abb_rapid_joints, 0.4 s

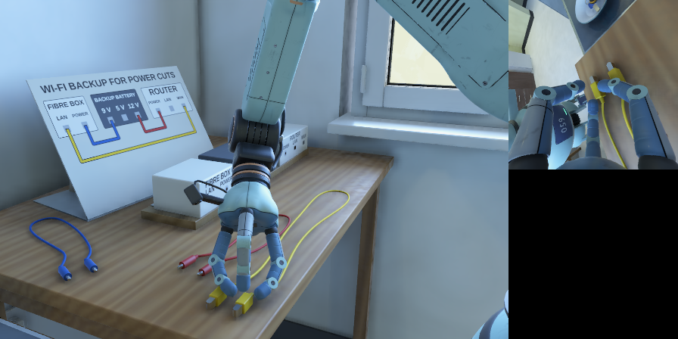R joints 26 33 114 42 68 16, 321 -21 809, -19 72 -67, 17 -65 -74, 27, tips 0 -23 147, 18 6 145, -20 11 146. Torso joints 185. Base. Camera 130 499 1144, 31 -91 -29, -95 -32 0
MoveAbsJ [26.1,33.0,113.9,41.6,67.6,16.0], vmax, fine, tool0;
g_MoveTo 27.1;
Set_thumb [0.0,-22.9,146.7];
Set_index [18.1,5.8,144.7];
Set_middle [-19.9,11.1,146.4];
Set_torso [185.3];
Set_base [0.0,0.0,0.0];

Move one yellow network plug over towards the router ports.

MoveAbsJ [25.5,34.4,114.5,42.5,66.0,15.1], vmax, fine, tool0;
g_MoveTo 12.3;
Set_thumb [0.0,-16.7,144.7];
Set_index [12.8,6.9,144.3];
Set_middle [-12.8,7.1,144.4];
